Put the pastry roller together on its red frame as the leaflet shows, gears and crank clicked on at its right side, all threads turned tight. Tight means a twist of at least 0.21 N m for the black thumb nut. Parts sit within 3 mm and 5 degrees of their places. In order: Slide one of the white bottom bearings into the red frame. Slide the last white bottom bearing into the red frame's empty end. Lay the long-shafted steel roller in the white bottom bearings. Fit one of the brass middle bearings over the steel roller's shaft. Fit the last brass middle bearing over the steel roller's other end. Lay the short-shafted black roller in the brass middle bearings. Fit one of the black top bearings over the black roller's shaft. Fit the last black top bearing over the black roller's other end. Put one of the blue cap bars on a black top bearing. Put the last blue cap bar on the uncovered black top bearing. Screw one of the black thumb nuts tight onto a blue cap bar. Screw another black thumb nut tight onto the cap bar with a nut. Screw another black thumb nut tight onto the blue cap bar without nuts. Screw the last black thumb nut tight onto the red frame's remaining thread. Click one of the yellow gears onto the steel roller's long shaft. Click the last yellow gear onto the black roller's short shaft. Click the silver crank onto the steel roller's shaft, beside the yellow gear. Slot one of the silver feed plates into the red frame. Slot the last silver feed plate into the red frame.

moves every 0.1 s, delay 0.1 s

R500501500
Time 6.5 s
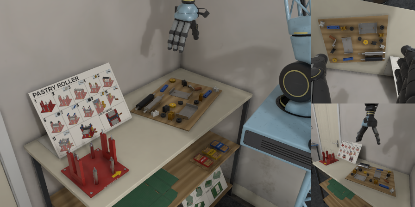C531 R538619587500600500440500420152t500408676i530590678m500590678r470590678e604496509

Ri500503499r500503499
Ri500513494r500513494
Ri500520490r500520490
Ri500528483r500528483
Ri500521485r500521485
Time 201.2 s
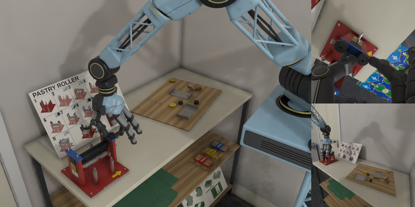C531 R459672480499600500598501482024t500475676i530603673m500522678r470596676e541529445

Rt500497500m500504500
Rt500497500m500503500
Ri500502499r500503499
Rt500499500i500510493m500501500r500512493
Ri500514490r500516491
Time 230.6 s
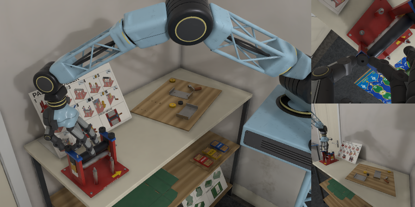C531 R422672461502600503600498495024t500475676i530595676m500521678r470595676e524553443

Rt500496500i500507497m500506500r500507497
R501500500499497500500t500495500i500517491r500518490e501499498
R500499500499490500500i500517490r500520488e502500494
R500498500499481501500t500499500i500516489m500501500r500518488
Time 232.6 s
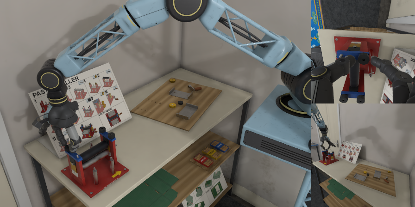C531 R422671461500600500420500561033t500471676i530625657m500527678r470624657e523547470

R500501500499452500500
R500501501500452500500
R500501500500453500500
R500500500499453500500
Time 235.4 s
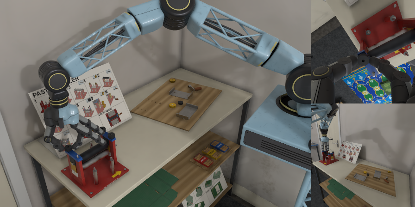C531 R422672461499600500597501524025t500475676i530625657m500523678r470624657e520564510

R501501500500501500500t500517493i500492506m500470487r500492506
R500501500500507500500t500517493i500492506m500472488r500492506
R500500500500516500500i500492506r500492506
R500500500500528500500i500492505r500492505
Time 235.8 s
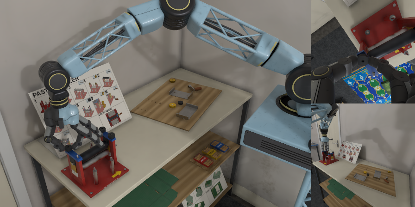C531 R422673461499600500598500520021t500476675i530616664m500520678r470616664e520564509

R500500500500538500500t500516494i500492505m500473489r500492505
R500500500500544500500i500492505m500474489r500492505
R500501500500546500500i500492505r500492505
R500500500500546500500i500492505r500492505
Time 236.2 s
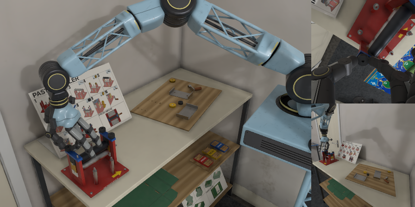C531 R422672461500600500595500470021t500476675i530606670m500520678r470606670e520561505

R501500500500546500500i500492504r500492504
R501501500500546500500e502491488
R501500500500546500500
R501500500500546500500i500497501r500498501
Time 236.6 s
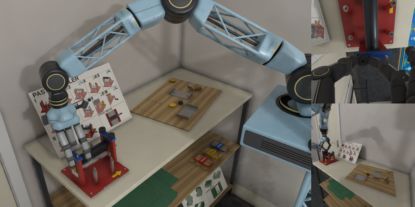C531 R422672461500600500556500417021t500476675i530597675m500520678r470597675e520557499

R501501500500546500500
R501501500500546500500
R501500500500547499500
R501500500500548499500
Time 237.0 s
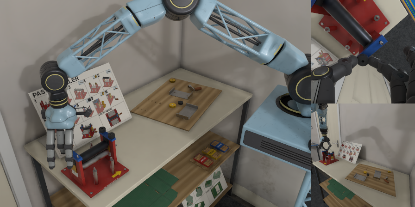C531 R422672461500600500492500400021t500476675i530594676m500520678r470595676e521553493

R501501500500548500500
R501500500501548500500
R501500500501548500500
R501501500500548500500
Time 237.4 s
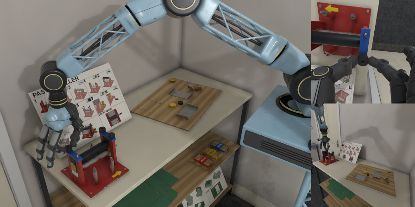C531 R422672461500600500429500429021t500476675i530594676m500520678r470595676e521551485

R502501499500548500500
R501501499500548499500
R501501499500548499500e502496486
R501500499500548500500
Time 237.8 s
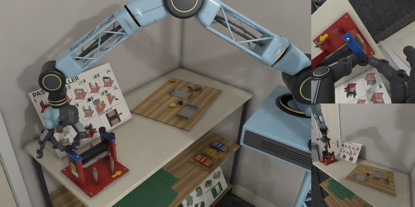C531 R422672461500600500400500492021t500476675i530594676m500520678r470595676e522549478

R501501499500547500500
R501501499500547500500
R501501499500548500500
R501501499501548500500
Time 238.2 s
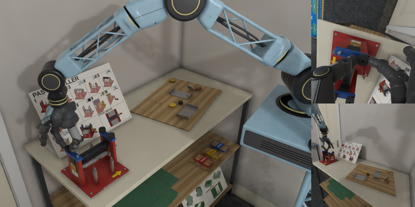C531 R422672461500600499418500558021t500477675i530594676m500520678r470595676e522548472

R501501499501548499500
R501501499500548499500
R501501499500548500500
R501501499500548500500
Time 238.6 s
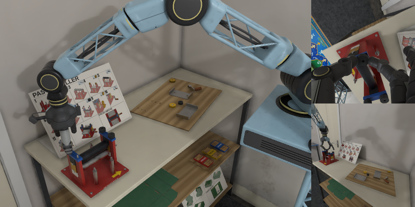C531 R422672461500600500476501597021t500477675i530594676m500521678r470595676e523548463

R501501499500547500500
R500501499500547500500
R501501499501548500500
R501501500501548499500
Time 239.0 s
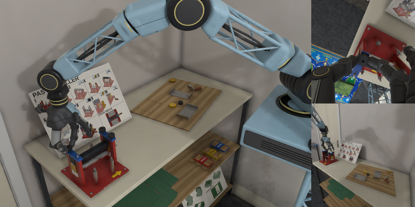C531 R422672461499600499544501590021t500477675i530594676m500521678r470595676e524548456

R500501500500547499500
R500501500500546500500
R501500500500544500500
R501501500501539500500t500511496m500481493
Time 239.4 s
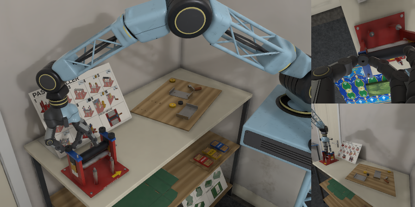C531 R422672461500600500591500541021t500477675i530594676m500520678r470595676e524550448

R500501500500528500500t500503499m500495498
R500500500500517500500t500499500m500501500
R500501500500508500500
hold
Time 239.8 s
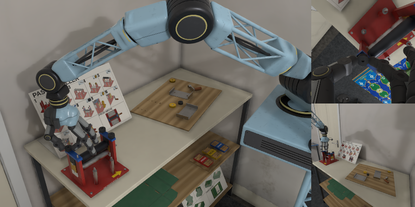C531 R422672461500600500600500499023t500475675i530594676m500522678r470595676e524552444

Rt500499500m500501500
Rt500497500m500503500
Rt500496500m500504500
Rm500502500
R501500501t500499500i500514493m500502500r500514492
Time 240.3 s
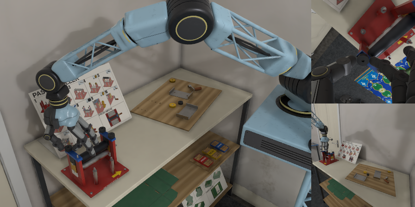C531 R422672461500600500600500497029t500473675i530594676m500525678r470595676e524552443

Ri500517491r500517491
Ri500517490r500519488
Ri500516489r500516489
Rt500500501i500513490r500513490
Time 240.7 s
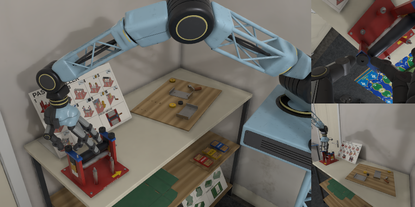C531 R422672461500600500600500497032t500471675i530610668m500526678r470611668e524552443

Ri500510492
R500500501500495500500
R500500501500488500500i500503498r500502498
R500498501500476500500i500502499
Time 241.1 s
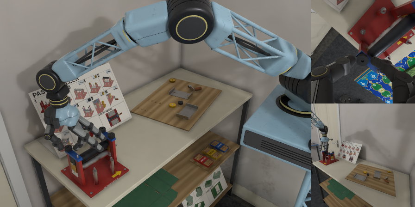C531 R422672461500600500600500500032t500471676i530623658m500527678r470623658e524552443

R500497500500465500500
R500497500500457501500
R500499500500454501500
R500500500500452500500
